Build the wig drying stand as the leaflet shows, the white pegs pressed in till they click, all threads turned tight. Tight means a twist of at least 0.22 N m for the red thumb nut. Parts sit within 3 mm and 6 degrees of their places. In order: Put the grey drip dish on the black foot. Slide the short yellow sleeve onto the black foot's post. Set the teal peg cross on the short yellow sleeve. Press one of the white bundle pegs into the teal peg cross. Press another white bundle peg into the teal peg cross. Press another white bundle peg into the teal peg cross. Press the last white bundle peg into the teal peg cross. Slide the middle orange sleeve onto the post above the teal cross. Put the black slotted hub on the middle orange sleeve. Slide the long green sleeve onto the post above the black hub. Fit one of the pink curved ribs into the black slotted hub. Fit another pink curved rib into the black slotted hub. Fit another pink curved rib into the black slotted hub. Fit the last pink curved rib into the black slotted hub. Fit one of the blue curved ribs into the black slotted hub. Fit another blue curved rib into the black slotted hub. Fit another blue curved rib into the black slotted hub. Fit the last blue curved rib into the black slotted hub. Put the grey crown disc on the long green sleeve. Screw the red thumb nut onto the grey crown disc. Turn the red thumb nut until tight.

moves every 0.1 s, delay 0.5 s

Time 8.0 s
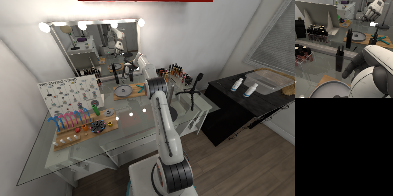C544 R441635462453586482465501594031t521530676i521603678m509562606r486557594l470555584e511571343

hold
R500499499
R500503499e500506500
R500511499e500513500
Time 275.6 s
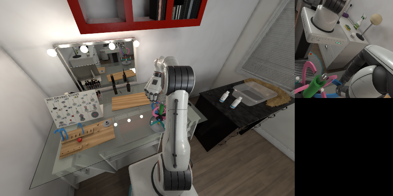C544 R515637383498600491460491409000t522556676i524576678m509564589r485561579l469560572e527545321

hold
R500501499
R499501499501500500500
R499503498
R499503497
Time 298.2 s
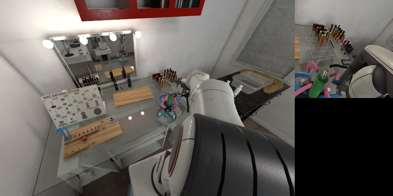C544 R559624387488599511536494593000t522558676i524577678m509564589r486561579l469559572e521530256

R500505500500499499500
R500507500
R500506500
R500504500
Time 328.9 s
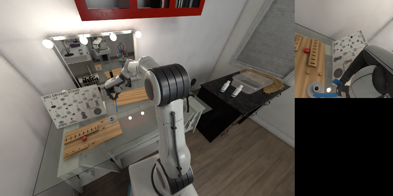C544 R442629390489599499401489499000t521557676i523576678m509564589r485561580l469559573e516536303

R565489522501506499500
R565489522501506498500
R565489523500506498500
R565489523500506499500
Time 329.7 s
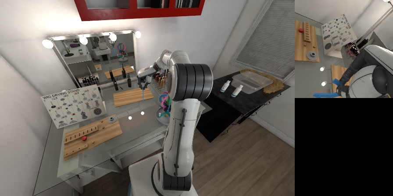C544 R498620410490599503402490517000t521557676i523576678m509564589r485561580l469559573e530537307

R556491504501505499500
R545494489500504499500
R532499477500503499500
R518505470500502498500
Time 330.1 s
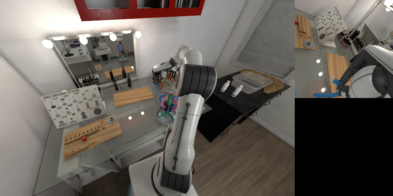C544 R526615420490599504404490525000t521557676i523576678m509564589r485561580l469559573e539542315

R508509467
R500512472
R497512480
R497508489
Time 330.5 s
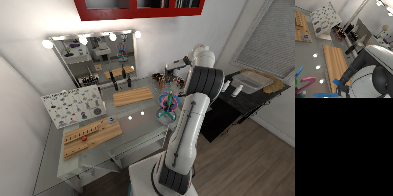C544 R546614417490599505406489531000t521557676i523576678m509564589r485561580l469559573e545542313

R498505493
R499502496t505528488i506470486
R499500498500500500500
hold
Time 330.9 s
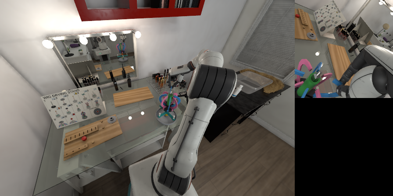C544 R548618406492599506406490533000t521557676i523576678m509564589r485561580l469559573e543537304

hold
hold
hold
R498500499
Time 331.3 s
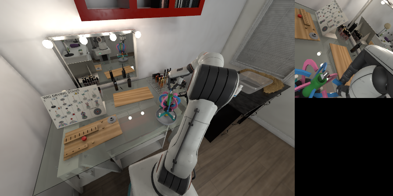C544 R548620404492600505406490532000t521557676i523576678m509564589r485561580l469559573e543537303

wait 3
R501500497
R502501495
R501502496
R500502498
R500502500
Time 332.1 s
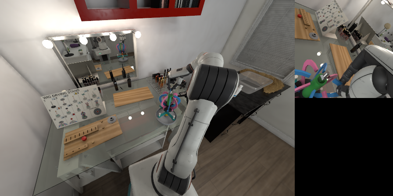C544 R547620404492600505406490532000t521557676i523576678m509564589r485561580l469559573e543537303

R500501500
R499502500
R498503500
R499505499
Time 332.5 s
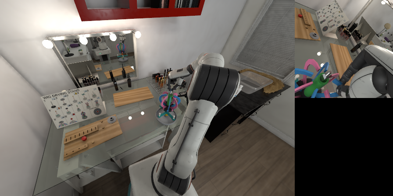C544 R548621403492599506406490532000t521557676i523576678m509564589r485561580l469559573e543536302

R500505499
R500503499
hold
hold
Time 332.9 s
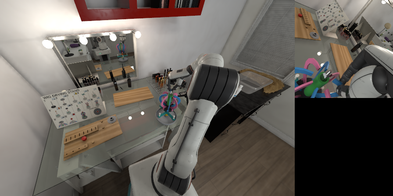C544 R548623404492600505406490532000t521557676i523576678m509564589r485561580l469559573e543537303

R500502499
R500505499
R500507499
R500506499
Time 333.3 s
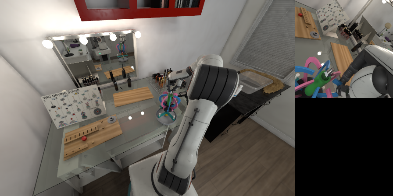C544 R548624403492600505406490532000t521557676i523576678m509564589r485561580l469559573e543537303

hold
hold
Rt504521492i504477490
Rt501507498i501492498
Rt500499500i500501500l500500501
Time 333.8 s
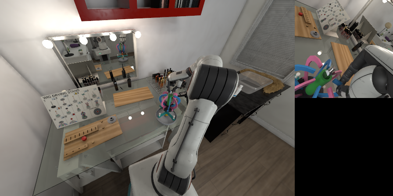C544 R548627403492600505406490532000t521557676i523576678m509564589r485561580l469559573e543537304

Rt500499500i500501500l500500501
Rt500498500i500502500l501500500
Rt501498500i500502500l501500500
R499500499t501497499i500504499
Ri499503499
Rt500498500i499503500m500500503r500499502l500499502
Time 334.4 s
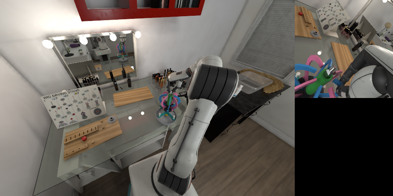C544 R548627404492599506406490532000t521555676i523578678m509564589r485561580l469559573e543537304

Rt500498501m500496506r501497508l501497504
Rm500498510r500498505l502496506
R500496500m500500506r501496506l501498507
R501493502t500499500m500500504r500497505
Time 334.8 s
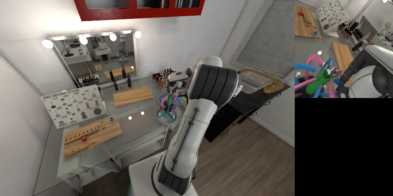C544 R548627403492600505406490532000t522553676i523581678m509564589r485561580l469559573e543537304

R501486504m499500503r500498505l500501504
R498481505t500497500i500503500m499500503l501500503
R490478508499501501500t500491500i499509500m500500503r500500502
R480478512498502501500t500486500i499514500m500500503r500501502l501500502
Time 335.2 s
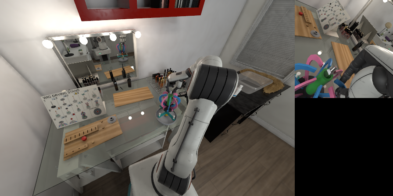C544 R548627403492600505406490532000t521550676i522583678m510561597r486559586l470555578e543537304

R465484516496502501500t500484500i499516500m500500503r500501502
R453492518495503501500m500501503
R446502516494504501500
R442510511494505502500
